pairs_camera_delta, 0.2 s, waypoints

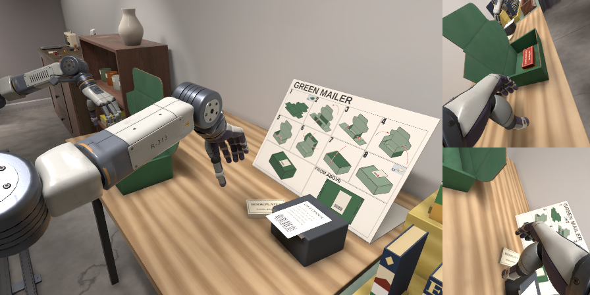R 13 49 717, 25 88 40, 21 -46 86, 87, tips 15 -4 124, 22 98 126, 4 98 125, -13 98 122, -28 98 106. L -417 -82 1084, 6 91 41, -86 -15 48, 70, tips 15 -4 125, 21 -89 126, 4 -90 125, -13 -90 122, -27 -89 109. Base. Camera 1293, 0 -90 -44

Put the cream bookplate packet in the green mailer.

R: position x=+49 y=+7 z=+3 rotation rx=-1.3 ry=-4.1 rz=-4.8 grip=-1 thumb thumb_x=+0 thumb_y=+0 thumb_z=+0 index index_x=+0 index_y=+0 index_z=+0 middle middle_x=+0 middle_y=-1 middle_z=+0 ring ring_x=+0 ring_y=+0 ring_z=+0 little little_x=+0 little_y=+2 little_z=+0 | L: position x=+0 y=+0 z=+0 rotation rx=-0.1 ry=+0.0 rz=+0.0 grip=-1 thumb thumb_x=+0 thumb_y=+0 thumb_z=+0 index index_x=+0 index_y=+0 index_z=+0 middle middle_x=+0 middle_y=+0 middle_z=+0 ring ring_x=+0 ring_y=+0 ring_z=+0 little little_x=-1 little_y=-3 little_z=-1 | base forward=+0 left=+0 turn_left=+0.0
